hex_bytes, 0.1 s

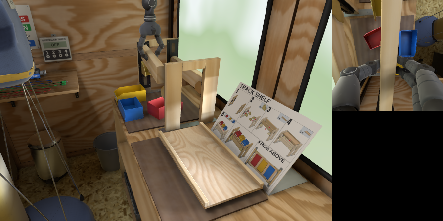R -82 333 1244, 0 100 -2, -97 0 -25, 31, tips 0 -26 176, 15 27 178, -15 28 178. Base. Camera 661, 0 48 88, 100 0 0

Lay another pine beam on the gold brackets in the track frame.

8257FE801800800800E3A800800800800800800800800800800801804
